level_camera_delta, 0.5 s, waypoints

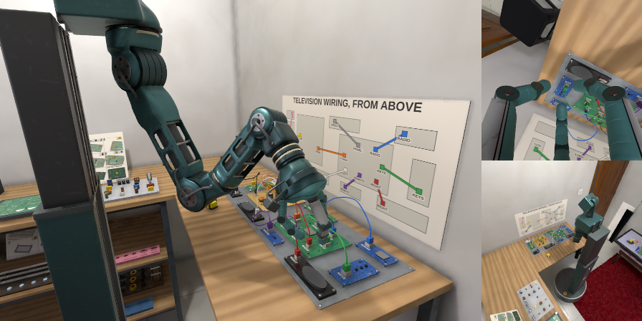R 138 295 461, 29 96 0, -26 7 96, 40, tips 0 -28 153, 25 14 153, -24 14 152. Base. Camera 1294, -1 28 96, 100 5 0

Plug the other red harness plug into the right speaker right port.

done
